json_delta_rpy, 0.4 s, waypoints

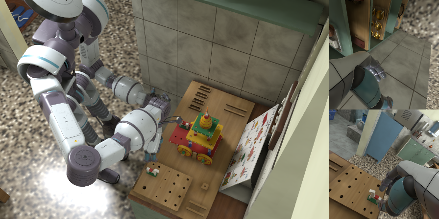R 515 -267 1028, 2 0 -100, -13 -99 0, 23, tips 21 36 153, 34 80 155, 9 80 154. L 332 276 711, -44 83 -34, -71 -9 70, 56, tips 22 -19 153, 30 -96 155, 6 -96 154. Base. Camera 834 -949 2585, -19 50 -84, 95 31 -3

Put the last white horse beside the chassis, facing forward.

{"right": {"position": {"x": -12.7, "y": -39.6, "z": -55.1}, "rotation": {"roll": -0.1, "pitch": 0.5, "yaw": 0.0}, "thumb": {"thumb_x": 0.0, "thumb_y": 0.3, "thumb_z": 0.0}, "index": {"index_x": 0.0, "index_y": -0.9, "index_z": 0.0}}, "left": {"position": {"x": 0.1, "y": -0.2, "z": 1.1}, "rotation": {"roll": 0.1, "pitch": 0.0, "yaw": 0.0}, "grip": 0.48, "thumb": {"thumb_x": 0.3, "thumb_y": 0.6, "thumb_z": 0.0}, "index": {"index_x": 0.1, "index_y": -0.3, "index_z": -0.1}, "middle": {"middle_x": -0.3, "middle_y": -0.1, "middle_z": -0.1}}, "base": {"forward": -0.1, "left": -0.1, "turn_left": 0.0}}
